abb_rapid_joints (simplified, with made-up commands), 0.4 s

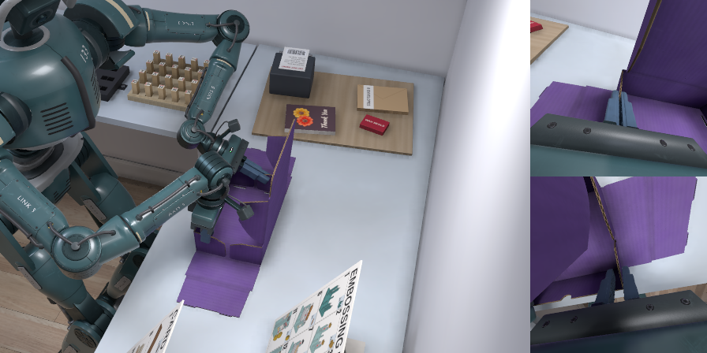R joints 67 13 -72 85 72 -103 57, 447 -21 71, -11 -1 -99, 18 -98 -1, 14. L joints 73 48 -116 124 -6 -85 113, 476 211 55, 88 16 -45, 18 -98 0, 2. Torso joints 372. Base. Camera 942 -793 1170, -30 64 -71, 90 44 2
T_ROB_R: MoveAbsJ [67.2,13.4,-72.0,85.1,72.3,-102.8,57.1], v10, fine, tool0;
T_ROB_R: g_MoveTo 14.3;
T_ROB_L: MoveAbsJ [73.4,48.0,-115.9,124.5,-6.2,-85.0,113.3], v10, fine, tool0;
T_ROB_L: g_MoveTo 2.2;
Set_torso [372.3];
Set_base [0.0,0.0,0.0];

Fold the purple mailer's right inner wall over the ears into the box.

T_ROB_R: MoveAbsJ [65.8,28.3,-67.0,100.7,71.9,-95.3,58.1], v200, fine, tool0;
T_ROB_R: g_MoveTo 0.3;
T_ROB_L: MoveAbsJ [73.3,47.9,-116.2,123.6,-5.6,-84.0,113.0], v20, fine, tool0;
T_ROB_L: g_MoveTo 0.0;
Set_torso [370.7];
